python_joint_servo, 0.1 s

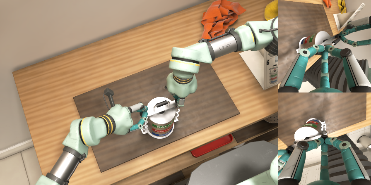R joints 101 8 -92 97 -114 109 16, 438 36 217, 0 -2 -100, -79 -61 2, 4, tips 0 -10 146, 9 5 147, -9 4 147. L joints 77 70 -82 121 -76 48 -54, 441 167 214, 20 -80 -57, 13 -55 82, 3, tips 0 10 147, 8 -5 147, -8 -4 147. Torso joints 412. Base. Camera 61 313 1205, 41 -15 -90, -39 -92 -3
right.servo_j([1.765, 0.141, -1.602, 1.694, -1.991, 1.901, 0.281])
right.gripper.move(0.004)
right.move_thumb(0.000, -0.010, 0.146)
right.move_index(0.009, 0.005, 0.147)
right.move_middle(-0.009, 0.004, 0.147)
left.servo_j([1.352, 1.218, -1.427, 2.107, -1.327, 0.839, -0.934])
left.gripper.move(0.003)
left.move_thumb(0.000, 0.010, 0.147)
left.move_index(0.008, -0.005, 0.147)
left.move_middle(-0.008, -0.004, 0.147)
torso.move(0.412)
base.move(0.000, 0.000, 0.000)

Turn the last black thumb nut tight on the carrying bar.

right.servo_j([1.803, 0.138, -1.649, 1.702, -1.938, 1.833, -0.289])
right.gripper.move(0.003)
left.servo_j([1.346, 1.214, -1.433, 2.105, -1.333, 0.836, -0.933])
left.gripper.move(0.014)
left.move_thumb(0.000, 0.009, 0.147)
left.move_index(0.010, -0.011, 0.148)
left.move_middle(-0.011, -0.018, 0.150)
